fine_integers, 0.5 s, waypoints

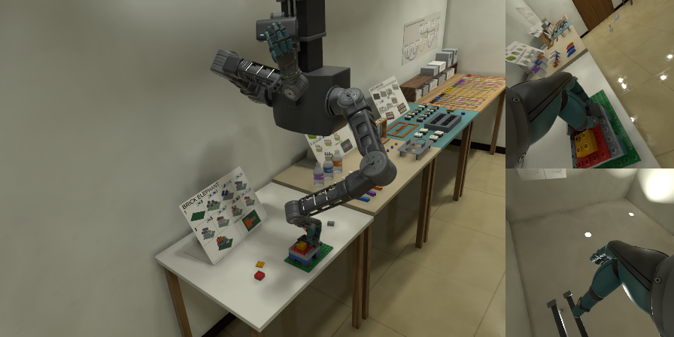R 396 159 1702, 11 -41 91, 63 73 25, 96, tips 15 -12 123, 21 106 124, 4 106 125, -13 107 122. L 288 218 849, 1 0 -100, 100 4 1, 15, tips 14 -26 124, 15 -67 126, 6 -45 62, -10 -43 56. Base. Camera 1350 999 1862, -62 -64 -44, -68 73 -11
39642,15943,170167,3690,2512,-6569,9600,1498,-1204,12306,2110,10564,12424,395,10633,12532,-1254,10669,12162,28774,21753,84867,21761,22620,84,1472,1368,-2604,12412,1463,-6666,12561,638,-4486,6219,-998,-4336,5581,0,0,0

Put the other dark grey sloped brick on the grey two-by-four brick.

39633,15908,170128,3683,2516,-6570,9600,1492,-1200,12307,2112,10562,12425,393,10631,12533,-1256,10666,12164,28610,21849,83747,21820,22640,31,56,1721,-5026,11692,1944,-4169,11664,638,-4491,6216,-997,-4345,5583,-11,0,2
